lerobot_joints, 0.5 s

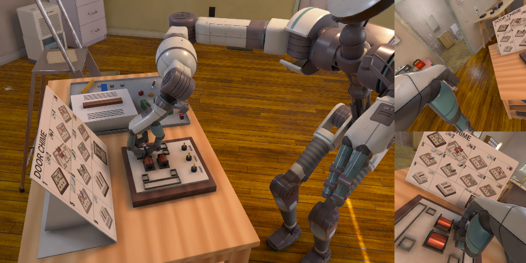R joints 118 62 -91 117 49 -76 89, 750 -279 43, 4 10 -99, 91 -42 -1, 0, tips 25 46 133, 28 68 136, 8 56 79. L joints 128 70 -65 129 76 -94 61, 617 291 295, 0 0 -100, -100 -9 0, 119, tips 22 14 152, 30 -130 154, 6 -130 154. Torso joints 317. Base. Camera 1180 470 732, -54 -62 -57, -78 63 5
{"right_j1.pos": 118.4, "right_j2.pos": 61.5, "right_j3.pos": -90.5, "right_j4.pos": 117.1, "right_j5.pos": 48.7, "right_j6.pos": -76.4, "right_j7.pos": 88.7, "right_grip.pos": 0, "right_thumb_x.pos": 24.6, "right_thumb_y.pos": 45.9, "right_thumb_z.pos": 133.5, "right_index_x.pos": 28.1, "right_index_y.pos": 68.1, "right_index_z.pos": 136.3, "right_middle_x.pos": 8.4, "right_middle_y.pos": 56.1, "right_middle_z.pos": 78.7, "left_j1.pos": 128.0, "left_j2.pos": 70.3, "left_j3.pos": -65.2, "left_j4.pos": 129.3, "left_j5.pos": 75.6, "left_j6.pos": -93.8, "left_j7.pos": 60.5, "left_grip.pos": 100, "left_thumb_x.pos": 21.5, "left_thumb_y.pos": 13.6, "left_thumb_z.pos": 151.9, "left_index_x.pos": 29.9, "left_index_y.pos": -129.6, "left_index_z.pos": 153.6, "left_middle_x.pos": 5.8, "left_middle_y.pos": -130.2, "left_middle_z.pos": 154.5, "t1.pos": 317.0, "forward.pos": 0.0, "left.pos": 0.0, "turn_left.pos": 0.0}

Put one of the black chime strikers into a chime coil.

{"right_j1.pos": 119.2, "right_j2.pos": 59.4, "right_j3.pos": -91.6, "right_j4.pos": 116.2, "right_j5.pos": 48.5, "right_j6.pos": -77.0, "right_j7.pos": 88.9, "right_grip.pos": 0, "right_thumb_x.pos": 26.4, "right_thumb_y.pos": 54.9, "right_thumb_z.pos": 129.5, "right_index_x.pos": 29.6, "right_index_y.pos": 58.6, "right_index_z.pos": 130.9, "right_middle_x.pos": 8.4, "right_middle_y.pos": 56.2, "right_middle_z.pos": 78.7, "left_j1.pos": 128.0, "left_j2.pos": 70.3, "left_j3.pos": -65.3, "left_j4.pos": 129.3, "left_j5.pos": 75.5, "left_j6.pos": -93.8, "left_j7.pos": 60.6, "left_grip.pos": 100, "left_thumb_x.pos": 21.5, "left_thumb_y.pos": 13.6, "left_thumb_z.pos": 151.9, "left_index_x.pos": 29.9, "left_index_y.pos": -129.6, "left_index_z.pos": 153.6, "left_middle_x.pos": 5.8, "left_middle_y.pos": -130.2, "left_middle_z.pos": 154.5, "t1.pos": 317.4, "forward.pos": 0.0, "left.pos": 0.0, "turn_left.pos": 0.0}
